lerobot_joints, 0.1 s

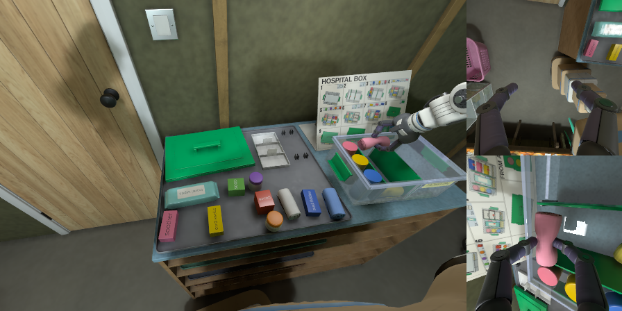R joints 106 77 -125 63 -42 12 -86, 435 -688 132, 49 -9 -87, -85 17 -50, 22, tips 0 -19 146, 0 19 147. L joints 154 32 -139 95 -82 49 -137, 368 348 385, 0 0 -100, 0 -100 0, 91, tips 0 54 146, 0 -53 147. Torso joints 530. Base. Head -18 46. Camera 95 -27 600, 66 -21 -72, -31 -95 0
{"right_j1.pos": 105.7, "right_j2.pos": 77.3, "right_j3.pos": -125.3, "right_j4.pos": 62.6, "right_j5.pos": -42.2, "right_j6.pos": 12.1, "right_j7.pos": -85.7, "right_grip.pos": 17, "right_thumb_x.pos": 0.0, "right_thumb_y.pos": -19.4, "right_thumb_z.pos": 145.9, "right_index_x.pos": 0.0, "right_index_y.pos": 19.1, "right_index_z.pos": 146.8, "left_j1.pos": 154.3, "left_j2.pos": 31.5, "left_j3.pos": -138.9, "left_j4.pos": 94.8, "left_j5.pos": -81.7, "left_j6.pos": 49.1, "left_j7.pos": -136.5, "left_grip.pos": 72, "left_thumb_x.pos": 0.0, "left_thumb_y.pos": 54.3, "left_thumb_z.pos": 145.9, "left_index_x.pos": 0.0, "left_index_y.pos": -53.5, "left_index_z.pos": 146.8, "t1.pos": 529.6, "forward.pos": 0.0, "left.pos": 0.0, "turn_left.pos": 0.0, "pan.pos": -18.0, "tilt.pos": 45.9}

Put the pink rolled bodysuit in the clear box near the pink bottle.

{"right_j1.pos": 95.2, "right_j2.pos": 75.2, "right_j3.pos": -125.3, "right_j4.pos": 60.6, "right_j5.pos": -31.6, "right_j6.pos": 13.7, "right_j7.pos": -81.6, "right_grip.pos": 15, "right_thumb_x.pos": 0.0, "right_thumb_y.pos": -17.8, "right_thumb_z.pos": 145.3, "right_index_x.pos": 0.0, "right_index_y.pos": 17.0, "right_index_z.pos": 145.9, "left_j1.pos": 154.3, "left_j2.pos": 31.5, "left_j3.pos": -138.9, "left_j4.pos": 94.8, "left_j5.pos": -81.7, "left_j6.pos": 49.1, "left_j7.pos": -136.5, "left_grip.pos": 73, "left_thumb_x.pos": 0.0, "left_thumb_y.pos": 55.0, "left_thumb_z.pos": 146.4, "left_index_x.pos": 0.0, "left_index_y.pos": -53.8, "left_index_z.pos": 146.7, "t1.pos": 529.6, "forward.pos": 0.0, "left.pos": 0.0, "turn_left.pos": 0.0, "pan.pos": -18.0, "tilt.pos": 46.0}
